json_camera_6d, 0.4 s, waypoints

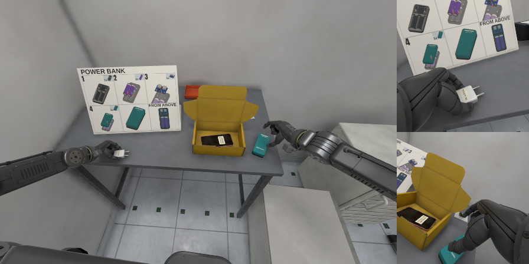R 257 14 639, -35 36 87, -4 -93 37, 41, tips 13 3 105, 13 76 105, 6 37 62, -8 34 56, -18 33 50. L -345 95 746, 49 50 72, 15 76 -63, 19, tips 13 -17 104, 13 -60 105, 5 -37 54, -8 -33 49, -18 -33 45. Base. Head 7 50. Camera 1501, 0 -64 -77
{"right": {"position": [0.257, 0.014, 0.639], "rotation": [-0.935, -0.096, -0.341, -0.038, -0.929, 0.367], "gripper": 0.041, "thumb": [0.013, 0.003, 0.105], "index": [0.013, 0.076, 0.105], "middle": [0.006, 0.037, 0.062], "ring": [-0.008, 0.034, 0.056], "little": [-0.018, 0.033, 0.050]}, "left": {"position": [-0.345, 0.095, 0.746], "rotation": [0.858, -0.419, -0.298, 0.153, 0.760, -0.632], "gripper": 0.019, "thumb": [0.013, -0.017, 0.104], "index": [0.013, -0.060, 0.105], "middle": [0.005, -0.037, 0.054], "ring": [-0.008, -0.033, 0.049], "little": [-0.018, -0.033, 0.045]}, "base": [0.000, 0.000, 0.000], "head": [0.119, 0.878]}

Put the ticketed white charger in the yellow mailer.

{"right": {"position": [0.257, 0.014, 0.639], "rotation": [-0.935, -0.096, -0.341, -0.038, -0.930, 0.367], "gripper": 0.041, "thumb": [0.013, 0.002, 0.105], "index": [0.013, 0.076, 0.105], "middle": [0.006, 0.037, 0.062], "ring": [-0.008, 0.034, 0.056], "little": [-0.019, 0.033, 0.050]}, "left": {"position": [-0.300, 0.048, 0.701], "rotation": [0.861, -0.402, -0.313, 0.126, 0.764, -0.633], "gripper": 0.005, "thumb": [0.014, -0.025, 0.102], "index": [0.014, -0.051, 0.103], "middle": [0.005, -0.037, 0.054], "ring": [-0.008, -0.034, 0.048], "little": [-0.018, -0.034, 0.044]}, "base": [0.000, 0.000, 0.000], "head": [0.118, 0.878]}
